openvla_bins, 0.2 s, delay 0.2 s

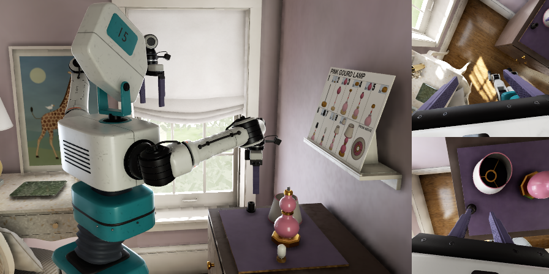R 203 207 1492, 3 97 23, -13 23 -96, 50. L -237 -153 1624, 0 97 25, 70 17 -70, 128. Base. Camera 1544, 0 -97 -25

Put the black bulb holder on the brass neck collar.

125 137 138 128 128 129 100 128 128 128 128 128 128 255 128 128 128
